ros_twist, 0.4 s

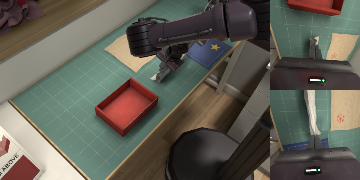R 405 -121 92, 28 22 -93, 96 -2 28, 2. L 403 79 90, 30 0 -95, 95 1 30, 2. Base. Camera -25 783 979, 39 -47 -79, -74 -67 3

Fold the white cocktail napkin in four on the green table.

right_twist: {linear: {x: -0.074, y: -0.005, z: -0.052}, angular: {x: 0.14, y: -0.33, z: -0.04}}
right_gripper: {position: 0.003}
left_twist: {linear: {x: -0.072, y: -0.003, z: -0.053}, angular: {x: 0.00, y: -0.34, z: 0.01}}
left_gripper: {position: 0.000}
cmd_vel: {linear: {x: 0.000, y: 0.000}, angular: {z: 0.000}}
